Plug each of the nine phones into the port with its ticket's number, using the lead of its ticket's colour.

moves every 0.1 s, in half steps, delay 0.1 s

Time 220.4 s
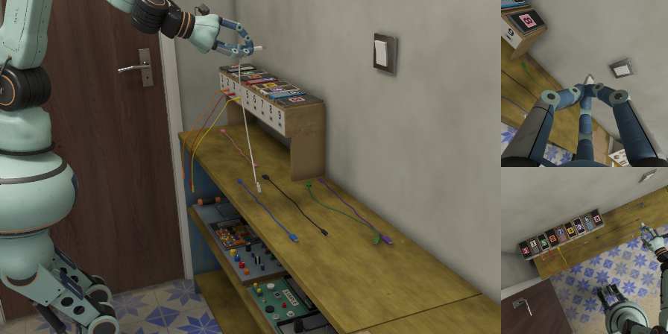C522 R492564603587542527544459420000t500493647i506503645m493506647e368496623

B487532500
B488530500
B490527500
B491525500
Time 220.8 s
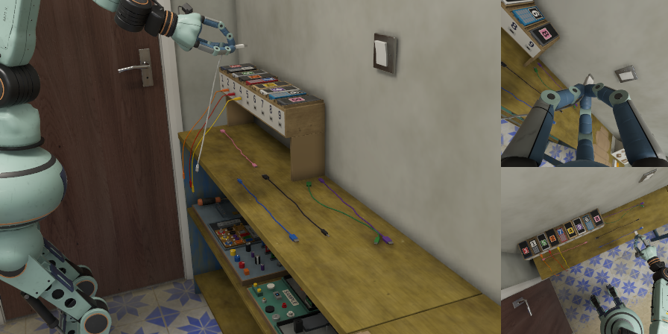C522 R481563613587541527544459420000t500493647i506503645m493506647e357496633

B492521500
B493518500
B494514500
B496510500
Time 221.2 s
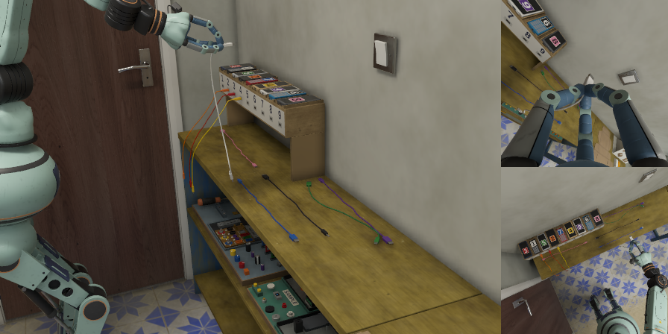C522 R475564620587542527544459420000t500493647i506503645m493506647e351496639

B498506500
hold
hold
hold
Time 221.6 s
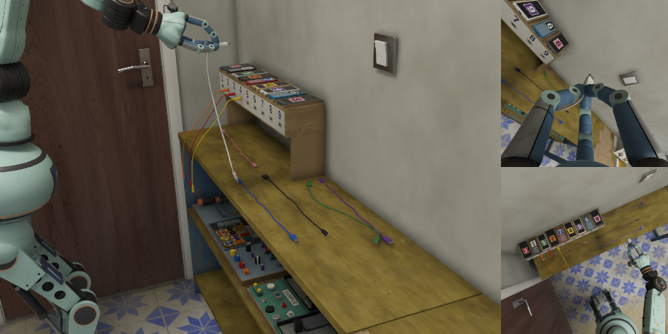C522 R473564622587542527544459420000t500493647i506503645m493506647e350496640

hold
hold
hold
R496500506
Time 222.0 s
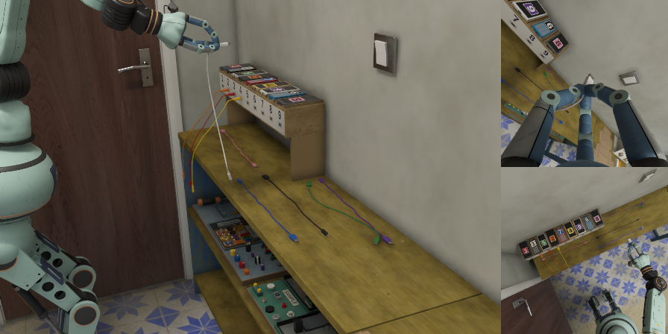C522 R473564622587542527545459420000t500493647i506503645m493506647e350496640

R493500516502500498500
R490500529504500496500
R485502541506498494500
R479504553505498492500
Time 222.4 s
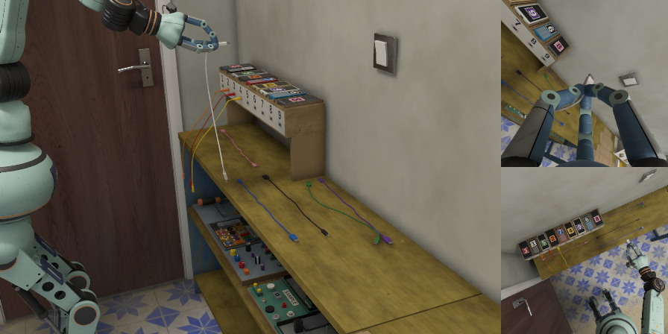C522 R472564626588539528544460420000t500493647i506503645m493506647e348495642

R474502564507498489500
R469502576509498489500
R466502588509498487500
R464504597507498487500
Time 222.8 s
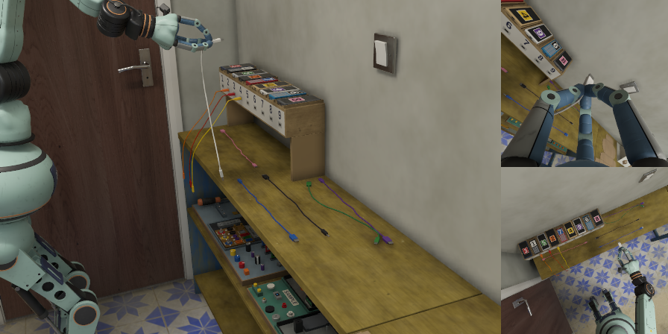C522 R466564641590531531541461418000t500493647i506503645m493506647e341493646

R462504599505498490500
R461502601505498490500
R462502599505496490500
R462502599503496490500
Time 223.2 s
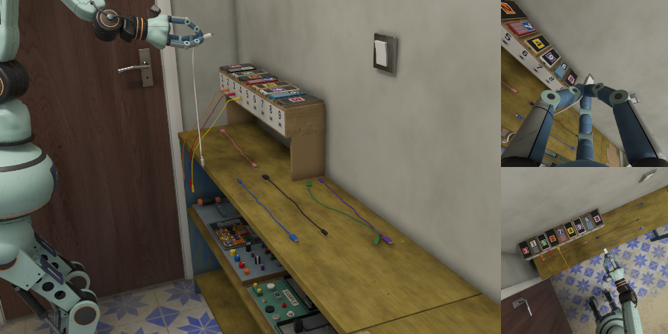C522 R458564663592522533539461417000t500493647i506503645m493506647e335492649

R464502597501496492500
R462502599502496494500
R462502597500498494500
R462502599500498496500
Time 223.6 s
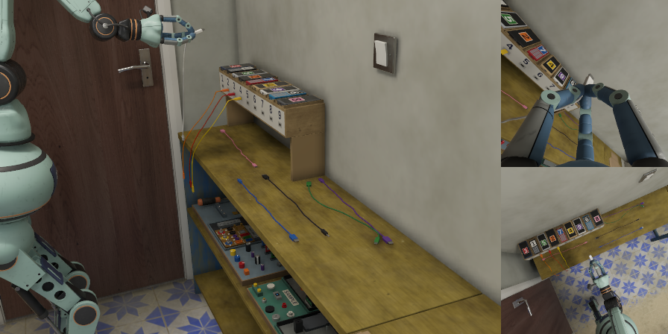C522 R450565684592516535538459417000t500493647i506503645m493506647e332492649

R464502599498496498500
R464500599
R462500599496498500500
R462502599
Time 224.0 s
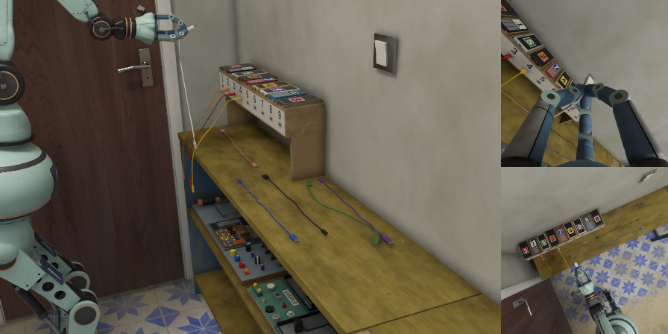C522 R442565706592515535539457418000t500493647i506503645m493506647e333492651

R463502601496500502500
R464500599494500504500
R463500601494500506500
R462500599495502508500
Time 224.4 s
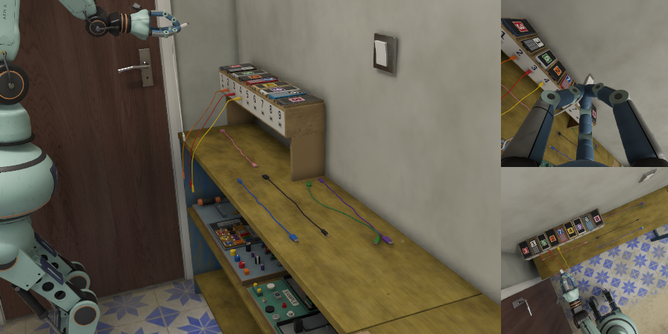C522 R433565728592519534539454420000t500493647i506503645m493506647e337493657

R462500599495502510500
R463500601497504514500
R464502597497504514500
R466510590497504514500
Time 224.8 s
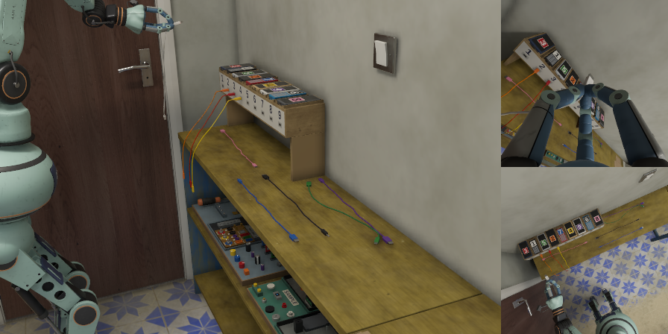C522 R425566749591528531541455421000t500493647i506503645m493506647e340496667

R469520582497502514500
R474534566497502512500
R478546556499502512500
R481560543501502510500
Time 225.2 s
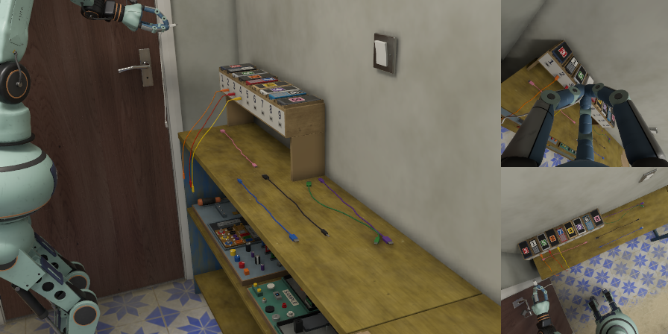C522 R419572766589537528543457421000t500493647i506503645m493506647e341501680

R484572531500500506500
R489586519500500504500
R497594510
R508596505
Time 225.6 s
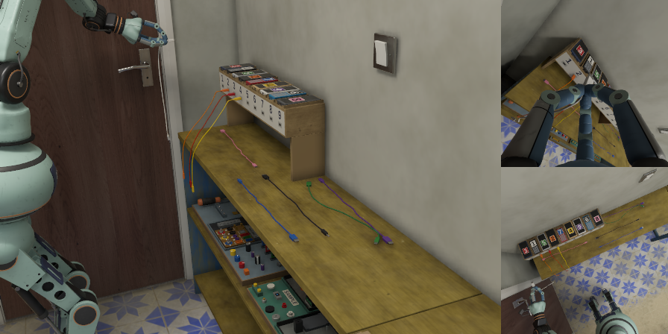C522 R416588772587541527544459420000t500493647i506503645m493506647e344507691

R516594505
R525586508
R533580512
R541574517
